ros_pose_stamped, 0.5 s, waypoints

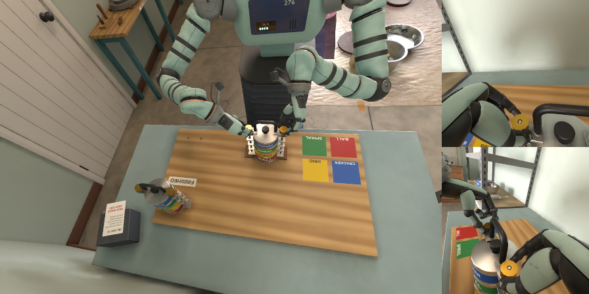R 453 -76 183, -38 42 -82, 74 68 0, 12, tips 12 22 105, 13 58 106, 6 36 62. L 450 40 183, 32 -48 -82, -83 -56 0, 12, tips 13 -22 104, 13 -57 105, 5 -36 62. Base. Camera 835 16 775, -44 -25 -86, -17 97 -19
right_pose: {position: {x: 0.4526, y: -0.0757, z: 0.1829}, orientation: {x: -0.384, y: -0.874, z: -0.121, w: 0.273}}
right_gripper: {position: 0.0124}
right_thumb: {thumb_x: 0.0118, thumb_y: 0.0220, thumb_z: 0.1046}
right_index: {index_x: 0.0131, index_y: 0.0577, index_z: 0.1059}
right_middle: {middle_x: 0.0056, middle_y: 0.0364, middle_z: 0.0620}
left_pose: {position: {x: 0.4502, y: 0.0397, z: 0.1829}, orientation: {x: 0.842, y: -0.446, z: 0.267, w: 0.142}}
left_gripper: {position: 0.0119}
left_thumb: {thumb_x: 0.0127, thumb_y: -0.0224, thumb_z: 0.1042}
left_index: {index_x: 0.0130, index_y: -0.0575, index_z: 0.1052}
left_middle: {middle_x: 0.0050, middle_y: -0.0363, middle_z: 0.0623}
base: {forward: 0.0000, left: 0.0000, turn_left: 0.000}

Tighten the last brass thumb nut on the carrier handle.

right_pose: {position: {x: 0.4499, y: -0.0752, z: 0.1808}, orientation: {x: -0.617, y: -0.730, z: -0.187, w: 0.226}}
right_gripper: {position: 0.0000}
right_thumb: {thumb_x: 0.0140, thumb_y: 0.0391, thumb_z: 0.0998}
right_index: {index_x: 0.0149, index_y: 0.0417, index_z: 0.1002}
right_middle: {middle_x: 0.0056, middle_y: 0.0365, middle_z: 0.0569}
left_pose: {position: {x: 0.4498, y: 0.0401, z: 0.1805}, orientation: {x: 0.683, y: -0.667, z: 0.210, w: 0.211}}
left_gripper: {position: 0.0000}
left_thumb: {thumb_x: 0.0144, thumb_y: -0.0399, thumb_z: 0.0998}
left_index: {index_x: 0.0153, index_y: -0.0418, index_z: 0.1005}
left_middle: {middle_x: 0.0051, middle_y: -0.0364, middle_z: 0.0582}
base: {forward: -0.0001, left: 0.0001, turn_left: 0.000}
